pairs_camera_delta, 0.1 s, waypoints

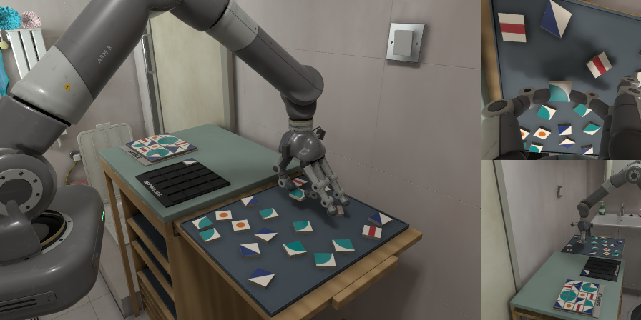R 158 86 924, 6 92 39, 69 25 -68, 32, tips 0 -30 158, 30 113 167, 0 25 160, -30 118 163. Base. Camera 1341, -3 -91 -41

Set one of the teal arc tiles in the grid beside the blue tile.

position x=-14 y=-17 z=+4 rotation rx=-0.2 ry=-4.2 rz=-1.8 grip=-15 thumb thumb_x=+0 thumb_y=+1 thumb_z=-1 index index_x=+0 index_y=+5 index_z=-5 middle middle_x=+0 middle_y=-3 middle_z=-1 ring ring_x=+0 ring_y=+0 ring_z=+0 | base forward=+0 left=+0 turn_left=+0.0
